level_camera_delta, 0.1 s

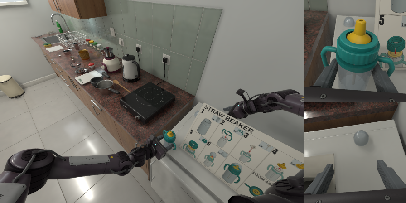R 411 545 479, -42 80 44, 73 1 68, 78. L 91 633 355, 75 34 57, 61 -1 -79, 59. Base. Camera 699, 0 68 73, 100 0 0

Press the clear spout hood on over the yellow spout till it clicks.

R485539531502496500500 L500500500500500500491
